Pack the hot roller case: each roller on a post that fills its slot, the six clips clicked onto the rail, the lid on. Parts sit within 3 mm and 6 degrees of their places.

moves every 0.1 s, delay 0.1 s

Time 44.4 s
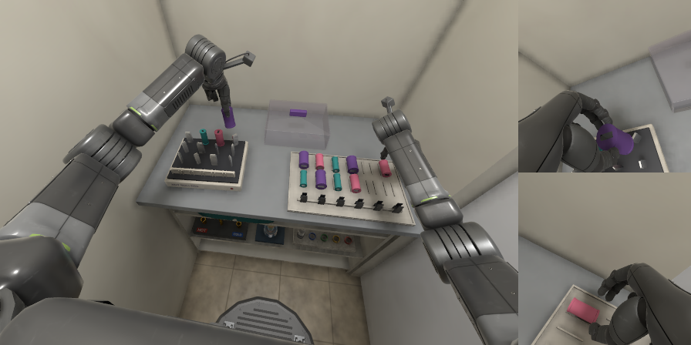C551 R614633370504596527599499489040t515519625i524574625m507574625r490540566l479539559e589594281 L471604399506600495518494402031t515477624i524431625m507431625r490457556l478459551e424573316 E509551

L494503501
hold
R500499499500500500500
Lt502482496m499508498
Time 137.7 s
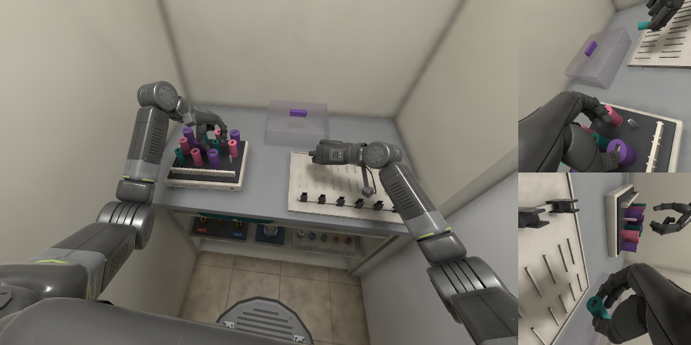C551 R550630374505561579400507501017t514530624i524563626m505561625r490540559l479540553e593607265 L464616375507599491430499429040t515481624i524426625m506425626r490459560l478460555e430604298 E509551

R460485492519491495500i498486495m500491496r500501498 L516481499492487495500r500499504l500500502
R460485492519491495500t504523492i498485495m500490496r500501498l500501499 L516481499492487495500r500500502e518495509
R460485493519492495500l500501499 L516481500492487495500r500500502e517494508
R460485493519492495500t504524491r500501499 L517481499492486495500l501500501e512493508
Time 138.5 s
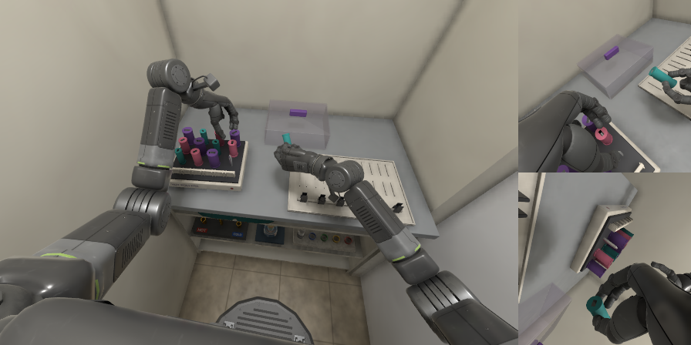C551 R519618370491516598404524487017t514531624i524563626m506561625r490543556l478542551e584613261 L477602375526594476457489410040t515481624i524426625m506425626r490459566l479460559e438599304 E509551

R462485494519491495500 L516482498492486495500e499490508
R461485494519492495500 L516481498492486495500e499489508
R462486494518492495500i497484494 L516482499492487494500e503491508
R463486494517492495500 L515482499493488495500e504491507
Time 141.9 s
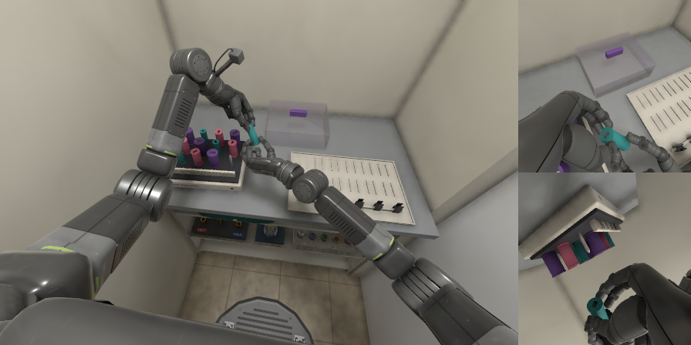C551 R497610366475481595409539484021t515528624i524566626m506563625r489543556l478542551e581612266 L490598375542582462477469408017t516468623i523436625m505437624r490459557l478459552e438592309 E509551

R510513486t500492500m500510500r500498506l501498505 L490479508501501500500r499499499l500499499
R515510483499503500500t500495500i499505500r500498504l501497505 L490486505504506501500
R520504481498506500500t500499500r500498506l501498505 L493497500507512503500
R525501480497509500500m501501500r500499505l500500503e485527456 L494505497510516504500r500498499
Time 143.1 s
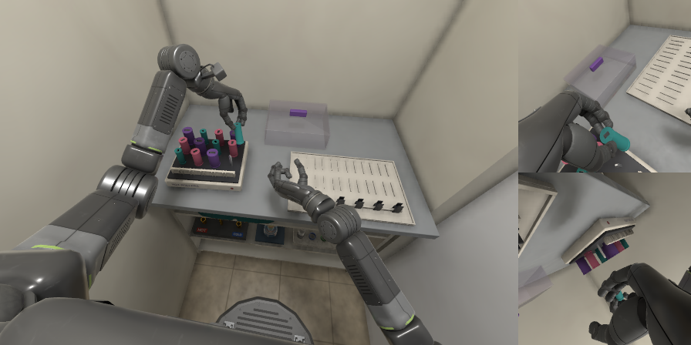C551 R521615348501490600408540504037t515520624i523573626m507573625r490540566l479539560e576625234 L482599376517596476437491423017t516468623i523436625m505437624r490457556l478458551e431590310 E509551

R526500481497509500500e486505470 L494508496510516504500
R526500481497509500500e488503472 L494508496510517504500
R526500481497510500500e489502473 L494507496511517504500t501479493m500509497
R526500481497510500500e494500475 L494509495511517504500
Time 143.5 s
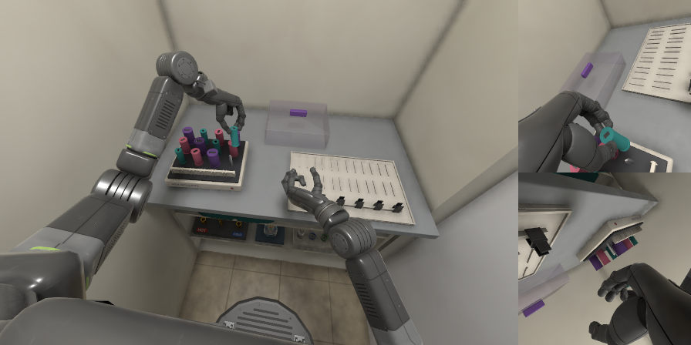C551 R533615341514495599410540515037t515520624i523573626m507573625r490540566l479539560e571627220 L479603376506599488421498439017t516468623i523436625m505437624r490457556l478458551e427592308 E509551

R525500481496510500500e499498478 L493511495510516504500
R526500482496510500500 L491518497508513503500
R524500483497509500500 L490523498506509502500
R517500489498506500500 L493519499
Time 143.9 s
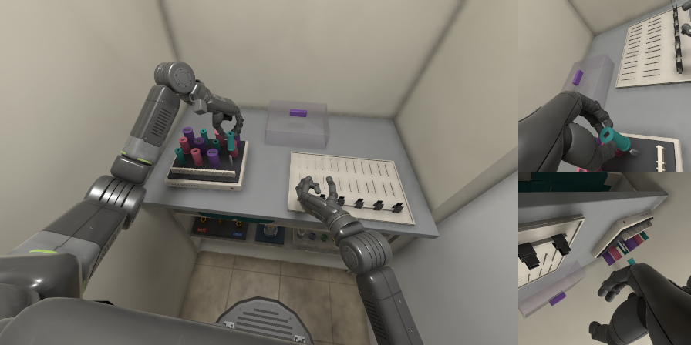C551 R543616334526500597412541524037t515520624i523573626m507573625r490540566l479539560e570626212 L475610375501600499411500453017t515468623i523436625m505436625r490457556l478458551e423595305 E509551

R508499494
R502499498500501500500
L500499499500500501500
R500499500
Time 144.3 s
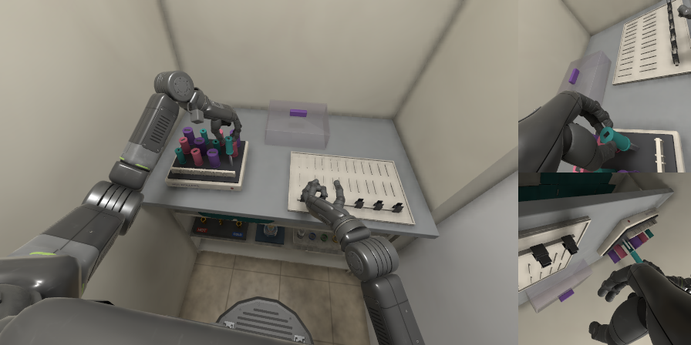C551 R545616333529500596413541526037t515520624i523573626m507573625r490540566l479539560e570626210 L474612375501600500411500455017t515468623i523436625m505436625r490457556l478458551e422596303 E509551

L500501499500500499500
L498505499500501496500
L497509499500501496500
L498509499
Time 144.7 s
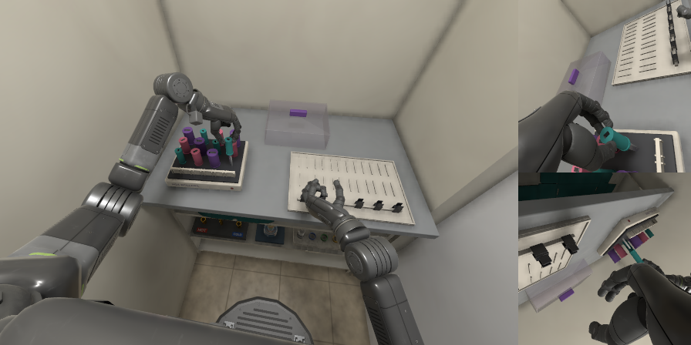C551 R545616333529500596413541526037t515520624i523573626m507573625r490540566l479539560e570626210 L474614375504600500411503455017t515468623i523436625m505436625r490457556l478458551e422597302 E509551

L500508500
L501509500
L501513499
L500519499
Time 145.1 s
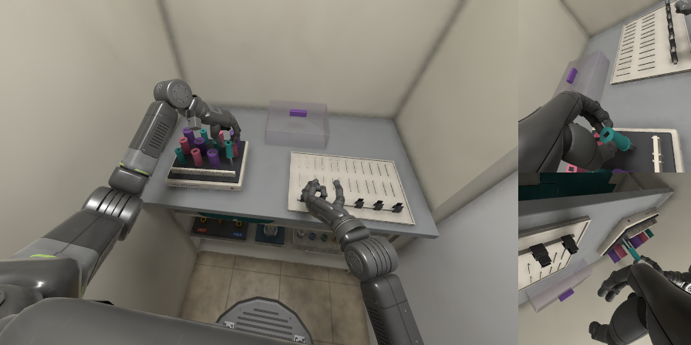C551 R545616333529500596413541526037t515520624i523573626m507573625r490540566l479539560e570626210 L474618375504600500411504455017t515468623i523436625m505436625r490457556l478458551e422599301 E509551

L500523499
L500524500
L501521500
L500516500
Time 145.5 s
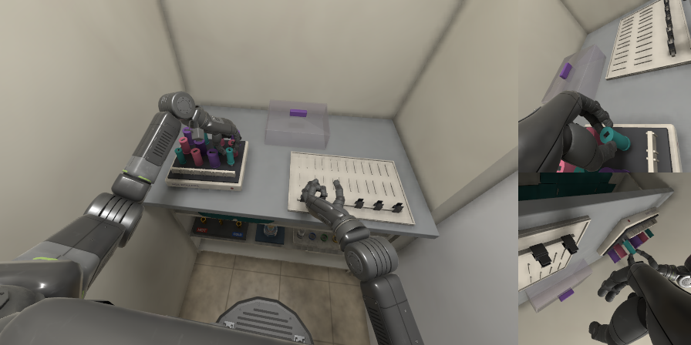C551 R545616333529500596413541526037t515520624i523573626m507573625r490540566l479539560e570626210 L474627375504600500411503456017t515468623i523436625m505436625r490457556l478458551e422601299 E509551

L500509499t500490497i499506498m500505498
Lt499500500i500501500m500501500
L500500499t500501500i500499500m500499500
L499500499500500500500t500501500i500498500m500498500
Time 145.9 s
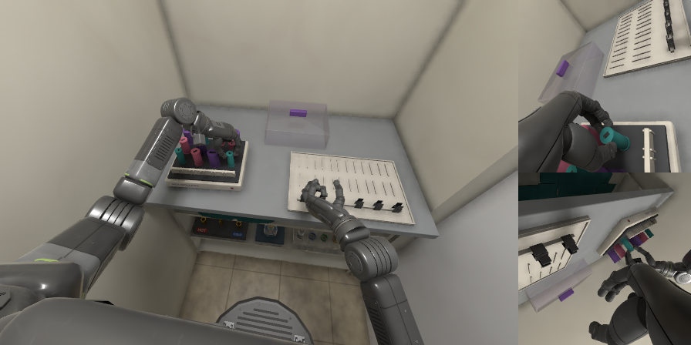C551 R545616333529500596413541526037t515520624i523573626m507573625r490540566l479539560e570626211 L473629375504600500411504455020t515470624i523435625m505435625r490457556l478458551e422602298 E509551

L500493499t500501500i500497500m500497500
L501480499500499500500i500498500m500498500
L508470499502496500500
L519470499504490500500t500502500i500501500r500502502l500501502
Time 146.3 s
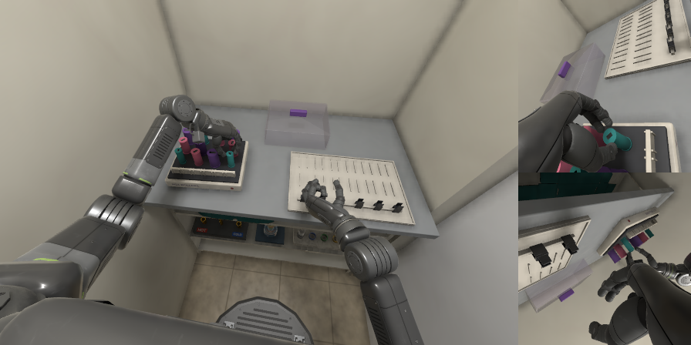C551 R545616333529500596413541526037t515520624i523573626m507573625r490540566l479539560e570626210 L474623375504600501411504454023t515470624i524432625m505433625r490457556l478458551e422601299 E509551

L529476498506485500500t500503500r500501504l500501503
L533481498506483500500i500501500m501500500r500503505l501503504
L528486497505486500500i500499500r500501506l501501505
L516492498503492500500i500499500
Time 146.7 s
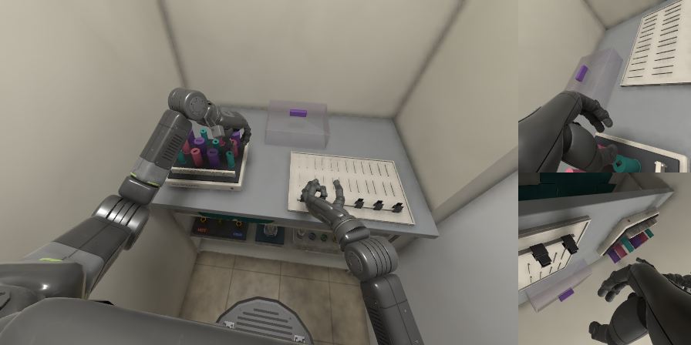C551 R545616333529500596413541526037t515520624i523573626m507573625r490540566l479539560e570626211 L485616375503600508422508438025t515473624i524433625m506433625r490460561l479461555e426603299 E509551

Lt500501500r500500504l500500503
hold
Lm500499500r500500502l500500502
hold
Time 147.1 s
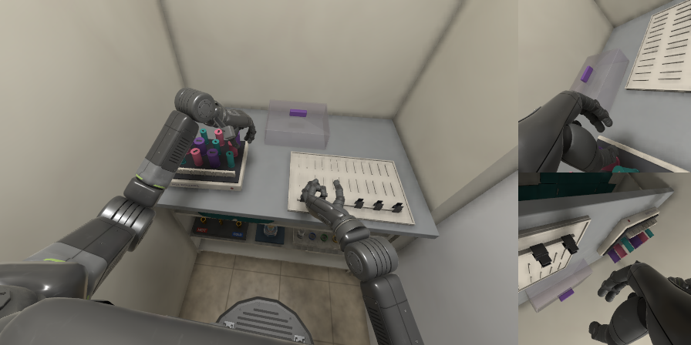C551 R545616333529500596413541526037t515520624i523573626m507573625r490540566l479539560e570626210 L486615374503599510423508436027t515474624i524432625m506432625r490460565l478461559e427603298 E509551

Lr500500501
L500500500
hold
hold
L500499500
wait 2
Lt500501501i500498501m500501500
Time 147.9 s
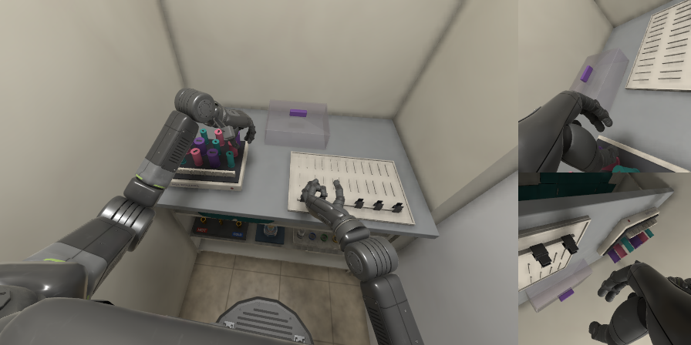C551 R545616333529500596413541526037t515520624i523573626m507573625r490540566l479539560e570626210 L486616375503599510423508436027t515474624i524432625m506432625r490460566l478461559e427603298 E509551

Lt500509502i499489502m499508496
Lt500522502i497476502m499521478
Lt500531500i496469499m499523461
Lt501529497i494474496m500513460
Lm500503474
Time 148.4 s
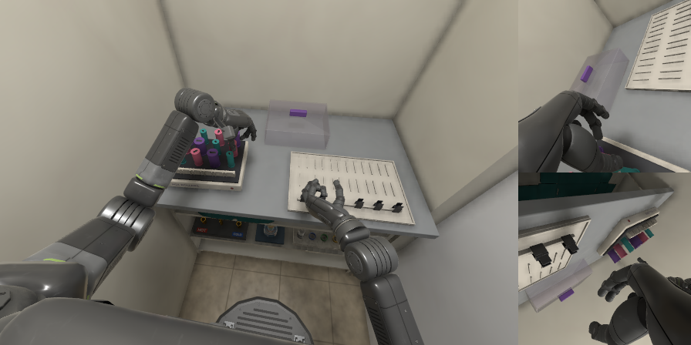C551 R545616333529500596413541526037t515520624i523573626m507573625r490540566l479539560e570626210 L486616375503599510423508436055t514499626i520404627m505455594r490460566l478461559e427603298 E509551

Li496495498m501502490
Lm501501494
hold
Lt500501500 B499499499
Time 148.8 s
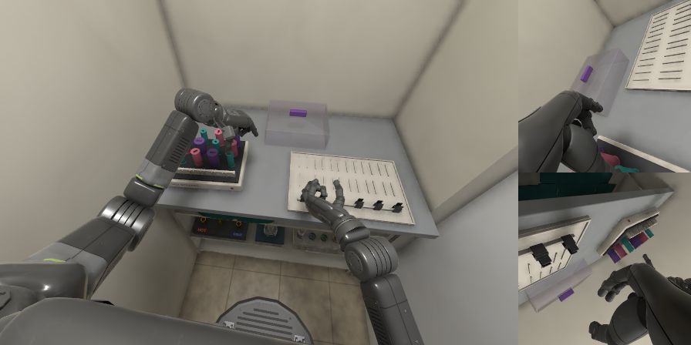C551 R545616333529500596413541526037t515520624i523573626m507573625r490540566l479539560e570626210 L486616375503599510423508436070t515512623i516395624m506457576r490460566l478461559e427603298 E509551

B495496492
B488488479
B478480463
B469472449
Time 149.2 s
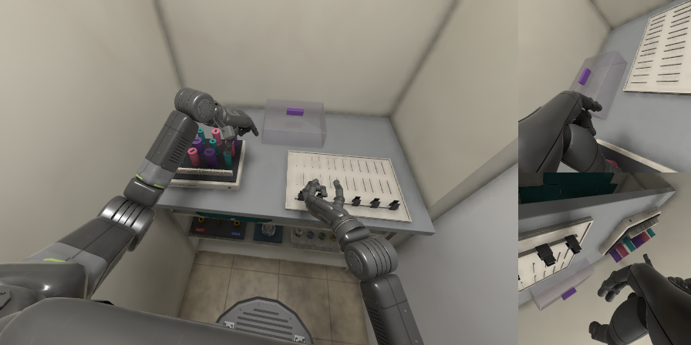C551 R545616332529500596413542526037t515520624i523573626m507573625r490540566l479539560e572626206 L486616374504600509423509436072t515513623i515395624m506456574r490460566l478461559e431603296 E509551

B461466438
B456461429
B454460425
B453460424
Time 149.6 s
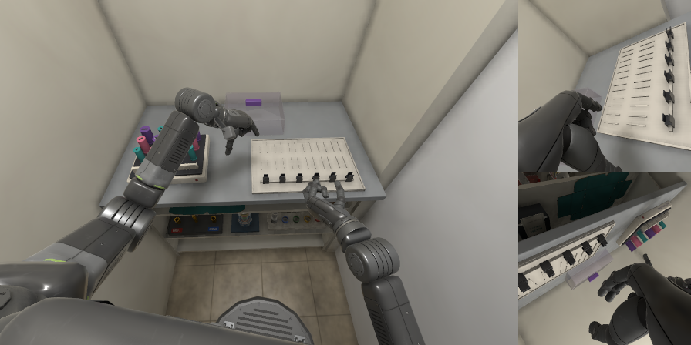C551 R545616332529500596413541526037t515520624i523573626m507573625r490540566l479539560e571626205 L486615374503599510423508437072t515513623i515395624m506456574r490460566l478461559e430603297 E509551

B454461426
L498500500500500500500 B458464431
B464468439
B472474453
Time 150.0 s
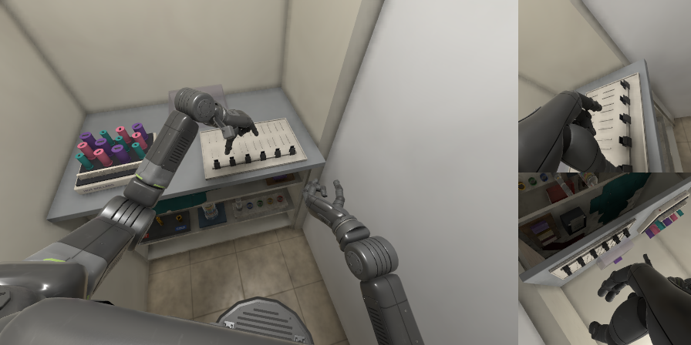C551 R544616333528500596413541526037t515520624i523573626m507573625r490540566l479539560e570626208 L485615375502600510423508436072t515512623i515395624m506456574r490460566l478461559e429603299 E509551

B480481467
B489490483
hold
hold
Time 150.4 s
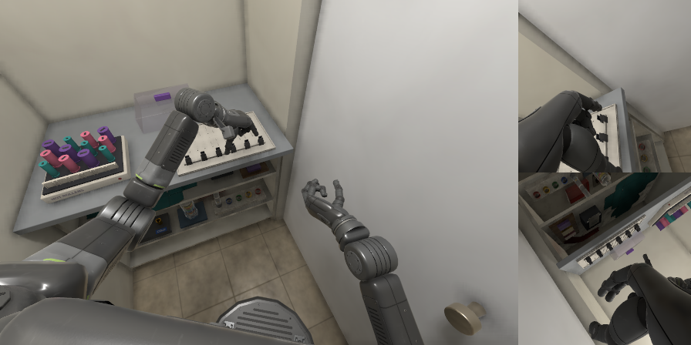C551 R544616333528500596413541526037t515520624i523573626m507573625r490540566l479539560e568627212 L485615375502599510423508436072t515512623i515395624m506456574r490460566l478461559e425603300 E509551

hold
hold
hold
hold
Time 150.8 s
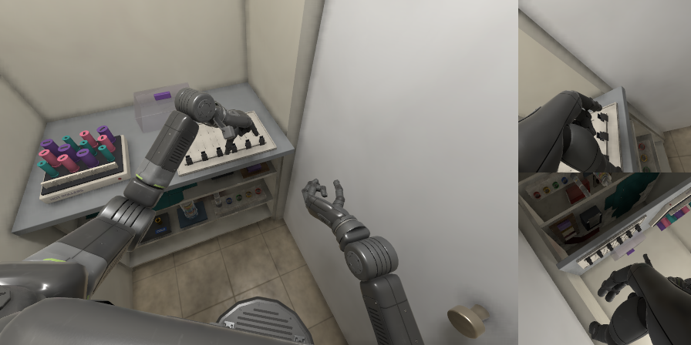C551 R545616333529500596413542526037t515520624i523573626m507573625r490540566l479539560e570626210 L486616375503600509423508436072t515512623i515395624m506456574r490460566l478461559e427603298 E509551

hold
hold
hold
E503499
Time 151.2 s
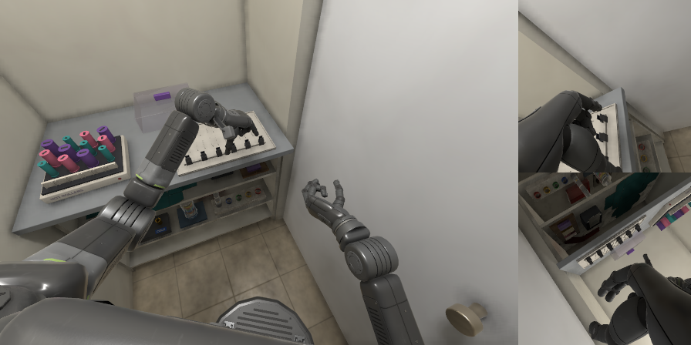C551 R545616333529500596413541526037t515520624i523573626m507573625r490540566l479539560e570626211 L486616375503600510423508436072t515512623i515395624m506456574r490460566l478461559e427603299 E509551

E521494
E552484
E585474
E608467
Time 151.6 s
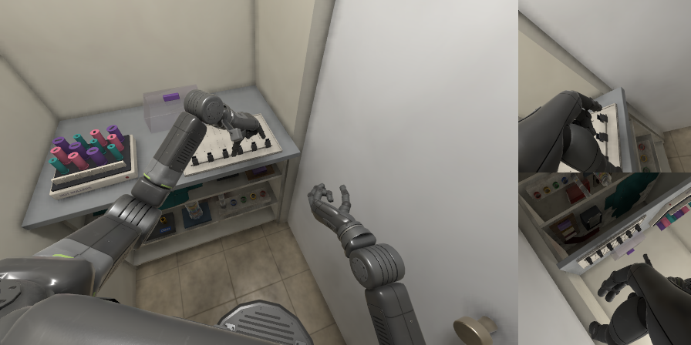C549 R555617327539500592416541535037t515520624i523573626m507573625r490540566l479539560e567627203 L501616375504600509417508445072t515512623i515395624m506456574r490460566l478461559e435604305 E515549

E612466
E593471
E559482
hold
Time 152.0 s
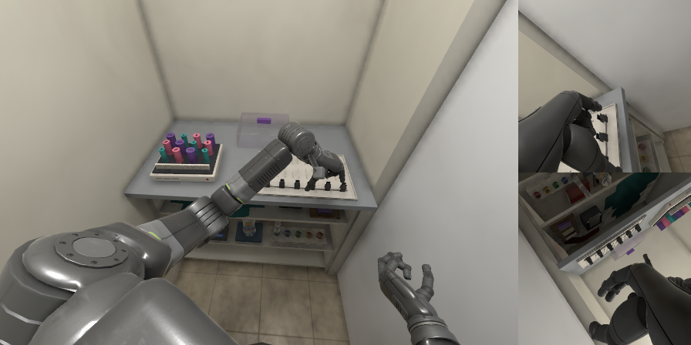C542 R592620292574500568438541567037t515520624i523573626m507573625r490540566l479539560e551630174 L563619358507600507402508485072t515512623i515395624m506456574r490460566l478461559e473607323 E540542

hold
hold
hold
hold
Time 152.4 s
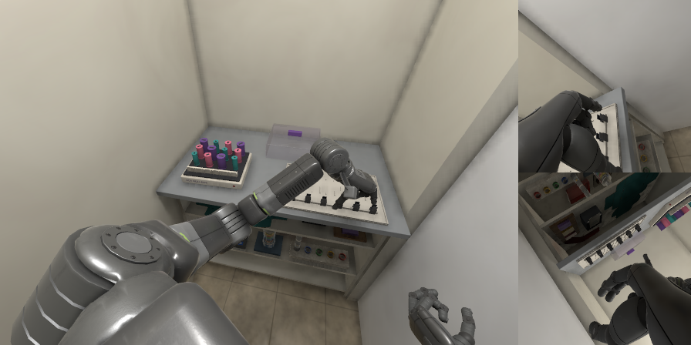C541 R596620286578500563443541571037t515520624i523573626m507573625r490540566l479539560e547631171 L571620353508600506401508491072t515512623i515395624m506456574r490460566l478461559e480608324 E544541

hold
L492502507501492500500t500497501i500503501
L483505515502485500500t500491501i500508501
L476508521503479500500t500489501i500511501
L476507522503479499500t500488500i500512500
L477508522503478499500t499488500i499513500
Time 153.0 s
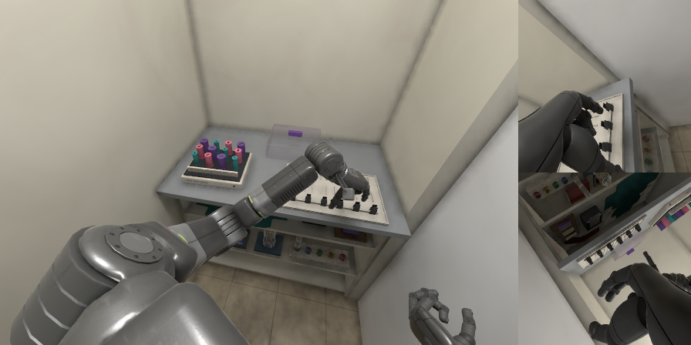C541 R596620286578500563443541571037t515520624i523573626m507573625r490540566l479539560e547631171 L565622359506599510404509473057t515503624i516405625m506456574r490460566l478461559e474611322 E544541

L477508522503478500500t499487500i499513500
L477508522503478500500t500486500i500513500
L477507522503479500500t500488500i500512500
L478508522503479500500t500490500i500512500
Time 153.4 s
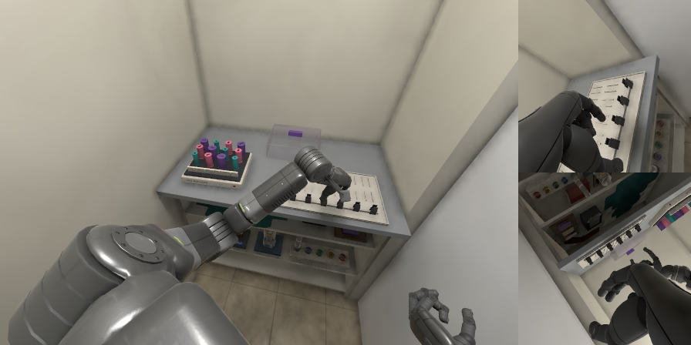C541 R596620286578500563443541571037t515520624i523573626m507573625r490540566l479539560e547631171 L556625368504599515416511447033t515487624i515421625m506456574r490460566l478461559e469614320 E544541

L478508521503479500500t500491500i500512500
L478508522503478500500t500491500i500505500
L477508521503478500500t500491500i500505500
L478508522503478500500t500499499i500504499
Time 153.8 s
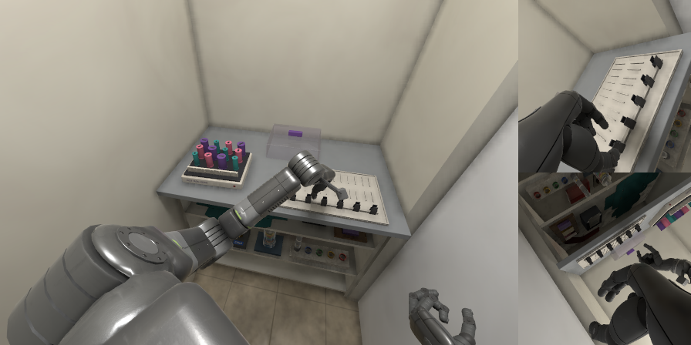C541 R596620286578500563443541571037t515520624i523573626m507573625r490540566l479539560e547631171 L548629376499598519433513427016t515476624i515432625m506456574r490460566l478461559e468616317 E544541

L477507522503479500500t501492498i502513497m500500498r500500498l501500498
L478507522503479500500t500498500i500502500m500500501r500500501l501500500
L477508522503479500500t501492499i501505499m500500499r500500499l500500499
L478508521503479500500t500503501i499495502m500500501r500500501l500500501
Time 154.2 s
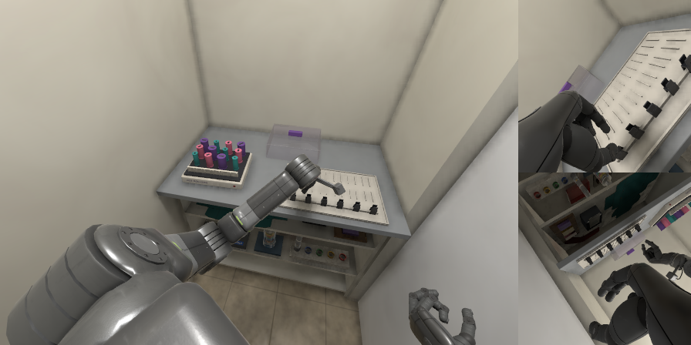C541 R596620286578500563443541571037t515520624i523573626m507573625r490540566l479539560e547631171 L539632385494598521456516412007t515470624i516439624m506457574r490460565l479461559e468617316 E544541

L480510520502479500500t500499500i500501500
L488518516502483500500t499502501i499496501
L497526511502488500500
L502522504
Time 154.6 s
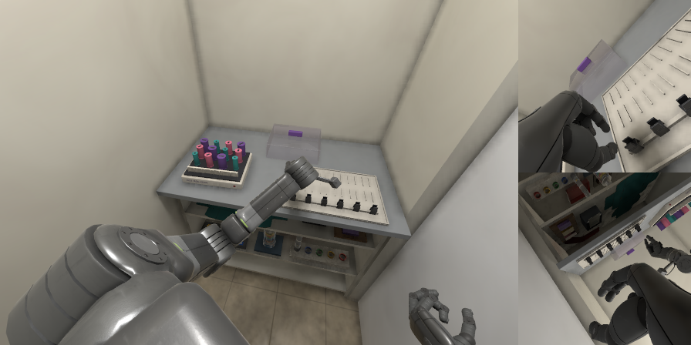C541 R596620286578500563443541571037t515520624i523573626m507573625r490540566l479539560e547631171 L532637392489597521479519404008t515470624i516437625m507457574r490460566l479461559e471618314 E544541

hold
hold
hold
hold
